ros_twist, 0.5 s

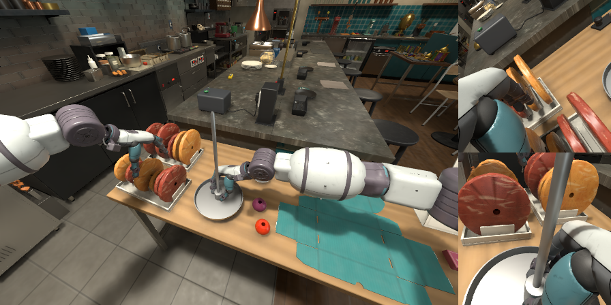R 608 93 56, -28 30 -91, 74 67 -1, 26, tips 20 32 153, 31 78 155, 5 79 154. L 641 360 182, 1 0 -100, -94 35 -1, 119, tips 21 14 152, 30 -130 153, 6 -130 155. Base. Head 6 41. Camera 222 8 625, 75 8 -66, 10 -99 0

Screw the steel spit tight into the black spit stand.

right_twist: {linear: {x: 0.001, y: -0.001, z: 0.000}, angular: {x: 0.00, y: 0.00, z: -1.29}}
right_gripper: {position: 0.011}
right_thumb: {thumb_x: 0.004, thumb_y: -0.001, thumb_z: 0.000}
right_index: {index_x: 0.000, index_y: 0.000, index_z: 0.000}
right_middle: {middle_x: 0.000, middle_y: 0.000, middle_z: 0.000}
left_twist: {linear: {x: 0.000, y: 0.000, z: 0.000}, angular: {x: 0.00, y: 0.00, z: 0.00}}
left_gripper: {position: 0.119}
left_thumb: {thumb_x: 0.000, thumb_y: 0.000, thumb_z: 0.000}
left_index: {index_x: 0.000, index_y: 0.000, index_z: 0.000}
left_middle: {middle_x: 0.000, middle_y: 0.000, middle_z: 0.000}
cmd_vel: {linear: {x: 0.000, y: 0.000}, angular: {z: 0.000}}
head: {pan: 0.00, tilt: 0.00}
